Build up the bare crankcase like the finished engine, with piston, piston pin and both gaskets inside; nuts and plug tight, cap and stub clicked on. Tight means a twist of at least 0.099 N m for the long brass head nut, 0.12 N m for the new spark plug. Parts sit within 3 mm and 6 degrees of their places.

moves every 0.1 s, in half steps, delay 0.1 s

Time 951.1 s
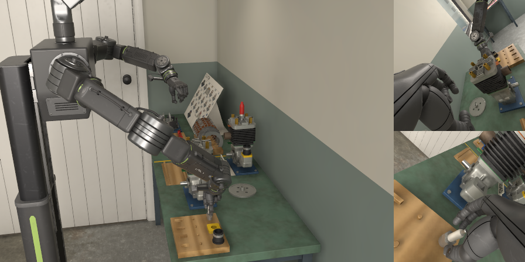C520 R508681553500600500483500599032t513517604i520562605m505562605r492534556l482533551e468591497 L479616658517595474449531580018t514482590i514440591m505464562r492466555l482468550e394565713

R499516499
R499510499
hold
hold
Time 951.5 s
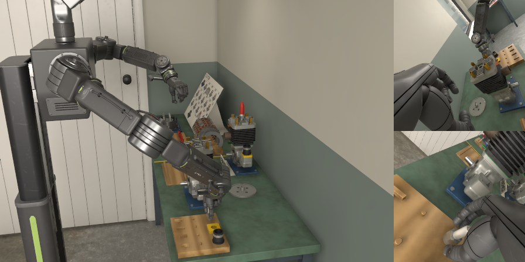C520 R508684553499600500483500599032t513517604i520562605m505562605r492534556l482533551e468593499 L479616658517595474449531580018t514482590i514440591m505464562r492466555l482468550e394565713

hold
Rt500505500i500495500m500495500
hold
Rt500505500i500495500m500495500
Rt500504500i500495500m500495500
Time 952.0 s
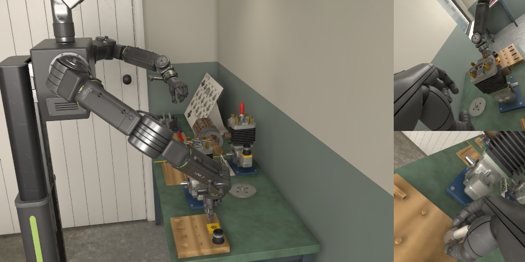C520 R508684553499600500483500599023t513521604i520557605m505557605r492534556l482533551e468593499 L479616658517595474449531580018t514482590i514440591m505464562r492466555l482468550e394565713

Rt500504500i500495500m500495500
Rt500504500i500495500m500495500
Rt499500500i500499500m500499500
Rt500506498i500498499m500498499r500500499l500500499
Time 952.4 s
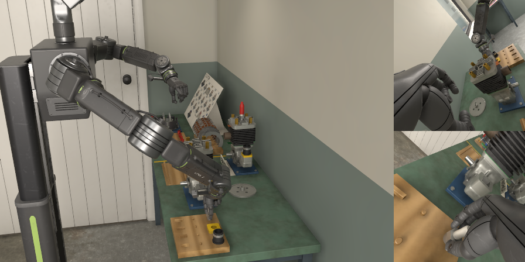C520 R508684553500600500483500599018t513523605i520553606m505554606r492534556l482533551e468592499 L479616658517595474449531580018t514482590i514440591m505464562r492466555l482468550e394565713

Rt501511497i499496499m500496498r500500497l500500498
Rt501514496i499494498m500494497l501500498
R497496500l501500498
R497492500t501513496i499492497m499493497r500500498l501500498
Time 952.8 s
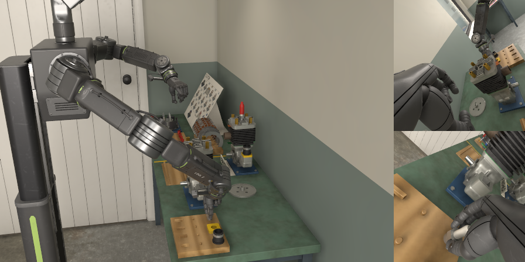C520 R508684553499600500483500599016t513525604i520553605m506553605r492534553l483533548e468593499 L479616658517595474449531580018t514482590i514440591m505464562r492466555l482468550e394565713

R497484500t501511497i499494498m499494498r500500498
R499478499t501509498i499495499m500495499r500500498l500500498
R499474499r500500498l500500498
R499470499r500500498e506476492
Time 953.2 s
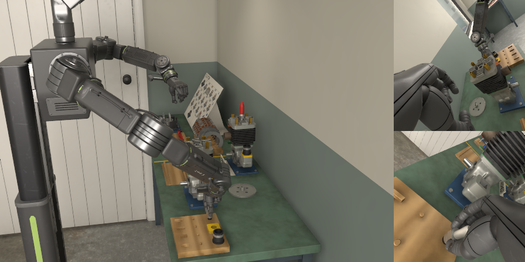C520 R508681553500600500483500599016t513524604i520553605m505553605r492534551l482533546e468590497 L479616658517595474449531580018t514482590i514440591m505464562r492466555l482468550e394565713

R499466499t500510497r500500498l500500498
R497460500t500512496i499494498m499495497r500500498
R497466500t501513496m499494497l500501498
R499476499t500509498i500495499m500495498r500501498
